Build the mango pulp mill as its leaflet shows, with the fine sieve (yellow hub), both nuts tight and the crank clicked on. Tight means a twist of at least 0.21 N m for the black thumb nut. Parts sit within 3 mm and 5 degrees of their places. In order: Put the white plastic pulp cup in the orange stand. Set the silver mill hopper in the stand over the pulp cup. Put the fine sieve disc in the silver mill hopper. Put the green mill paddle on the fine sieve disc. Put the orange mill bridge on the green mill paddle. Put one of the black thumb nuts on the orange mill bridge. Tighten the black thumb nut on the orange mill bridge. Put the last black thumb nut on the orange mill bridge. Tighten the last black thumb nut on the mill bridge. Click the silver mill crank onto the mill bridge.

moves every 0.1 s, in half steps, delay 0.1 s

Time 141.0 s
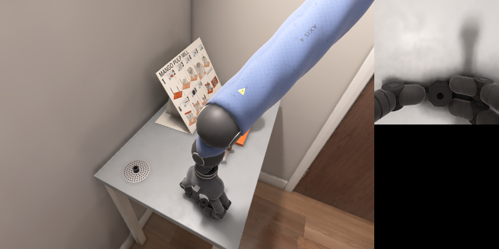C542 R511654326500600500581500442026t500476659i515524660m485524660e589498363

Rt500502500m500495500
Rt500503500i500495500m500495500
Rt500499500i500495500m500499500
Rt500500499i500500499
Rt500503498i500498499m500497499
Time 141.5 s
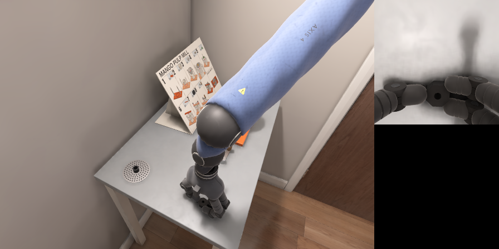C542 R511653326500600500581500442020t500477659i515519660m485519660e589498363

Rt500506497i500498498m500496498
Rt500505498
R501486499t500505498i500496498m500495498e502490496
R501466499500498500500
R505444509503490503500
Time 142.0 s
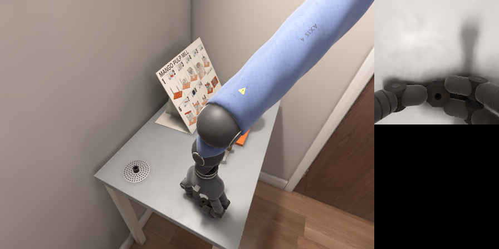C542 R511652326500600500581500442018t500478658i515519660m485519660e590495362

R515430530505478509500
R526422550512464516500
R537418565521452525500t500505498i500495498e604426511
R541418572529442528500t500506498i500494498m500494497e614426507
R542422573535438522500e612436504
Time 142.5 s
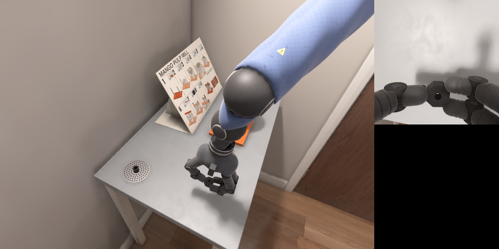C542 R516635337487599508593515465018t500478658i515519660m485519660e607481363

R539426573536434512500m500493497e605446500
R538428577535432499500t500506498i500494497e591450491
R538428580533430488500e580452485
R536428582530430480500e574456482
R536430582523430475500e564462480
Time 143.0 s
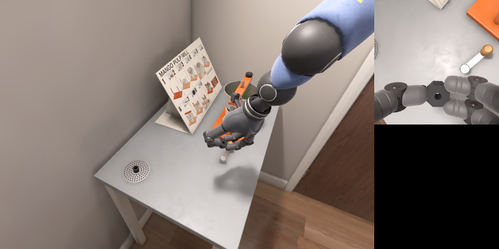C542 R528612361470592524590519540018t500478658i515518660m485519660e638462360

R536434582515432469500e547464477
R536434584505436465500e529468475
R535438586494438462500e503474477
R535444589487442463500e486490488
R536456593482446467500e484522518
